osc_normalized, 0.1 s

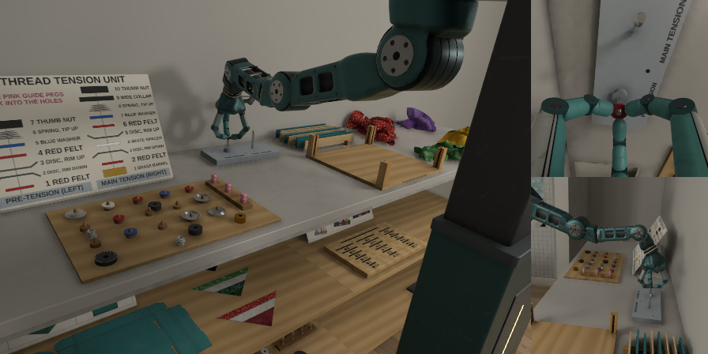R 738 -75 65, 3 0 -100, -93 37 -3, 18, tips 0 -18 136, 15 8 136, -15 9 137. Base. Camera -279 596 431, 71 -59 -37, -61 -79 9

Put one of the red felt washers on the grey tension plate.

[0.000, -0.001, -0.049, 0.000, 0.000, 0.000, 0.96, 0.000, 0.000, 0.000, 0.000, 0.000, 0.006, 0.000, 0.000, 0.000, 0.000, 0.000, 0.000]
